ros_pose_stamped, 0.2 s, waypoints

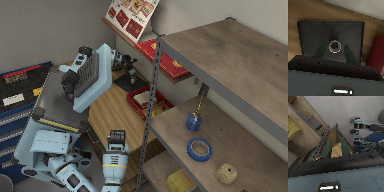R 353 -210 151, 0 0 -100, -100 -8 0, 26. L 483 620 62, 33 18 -93, 50 -87 1, 52. Base. Camera 354 -795 1182, 12 72 -68, 99 -9 9
right_pose: {position: {x: 0.3526, y: -0.2098, z: 0.1512}, orientation: {x: 0.734, y: -0.679, z: 0.002, w: 0.002}}
right_gripper: {position: 0.0261}
left_pose: {position: {x: 0.4829, y: 0.6204, z: 0.0622}, orientation: {x: -0.948, y: -0.255, z: -0.184, w: 0.045}}
left_gripper: {position: 0.0520}
base: {forward: 0.0000, left: 0.0000, turn_left: 0.000}

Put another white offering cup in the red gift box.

right_pose: {position: {x: 0.3524, y: -0.2099, z: 0.1513}, orientation: {x: 0.734, y: -0.679, z: 0.002, w: 0.002}}
left_pose: {position: {x: 0.4836, y: 0.6197, z: 0.0452}, orientation: {x: -0.948, y: -0.254, z: -0.185, w: 0.044}}
base: {forward: -0.0002, left: 0.0001, turn_left: 0.000}
